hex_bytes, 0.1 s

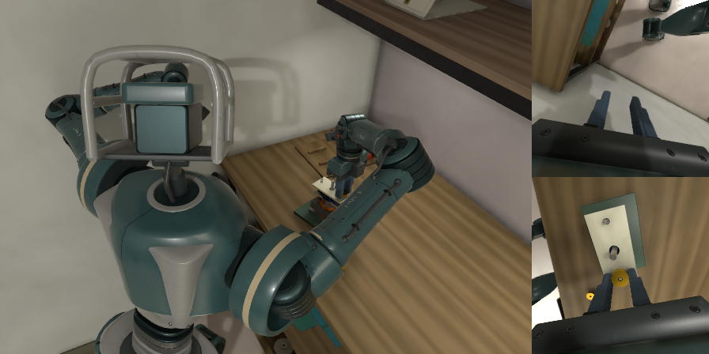R 218 792 940, 0 100 0, 74 0 67, 26. L -224 709 1037, 0 100 0, -75 0 -66, 32. Base. Camera 930, 0 62 78, 100 -1 0

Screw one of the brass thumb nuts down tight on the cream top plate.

8067F6801801801836A17800800800800800800B52800800800
